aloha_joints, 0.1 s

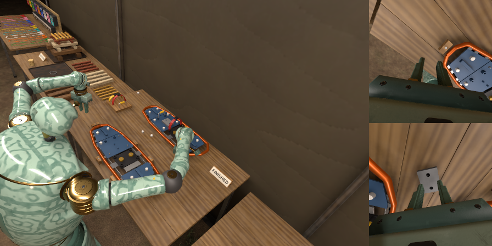R joints 104 38 -90 73 -125 109 63, 626 -266 867, -1 0 -100, -89 -46 0, 33. L joints 110 74 -81 115 143 -129 -72, 453 370 953, 0 1 -100, 34 -94 -1, 29. Torso joints 204. Base. Camera -77 -744 1829, 64 45 -62, 65 -75 12
[1.914, 1.289, -1.406, 2.001, 2.502, -2.248, -1.265, 0.27, 1.815, 0.658, -1.570, 1.273, -2.184, 1.904, 1.091, 0.30, 0.204, 0.000, 0.000, 0.000]

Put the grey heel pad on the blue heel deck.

[1.914, 1.289, -1.407, 2.001, 2.502, -2.248, -1.265, 0.27, 1.812, 0.658, -1.568, 1.275, -2.190, 1.898, 1.103, 0.30, 0.204, 0.000, 0.000, 0.000]
